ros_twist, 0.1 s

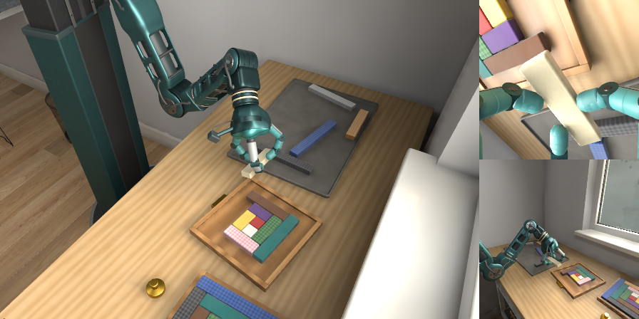R 485 -171 834, 31 -12 -94, -20 96 -19, 35, tips 0 -25 136, 24 14 136, -21 12 135. Base. Camera 634 -785 1473, -23 67 -70, 95 32 0

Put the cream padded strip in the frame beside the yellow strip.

twist: {linear: {x: -0.039, y: -0.242, z: -0.018}, angular: {x: 0.04, y: 0.17, z: -0.17}}
gripper: {position: 0.020}
thumb: {thumb_x: 0.000, thumb_y: 0.000, thumb_z: 0.000}
index: {index_x: 0.000, index_y: 0.000, index_z: 0.000}
middle: {middle_x: 0.000, middle_y: 0.000, middle_z: 0.000}
cmd_vel: {linear: {x: 0.000, y: 0.000}, angular: {z: 0.00}}
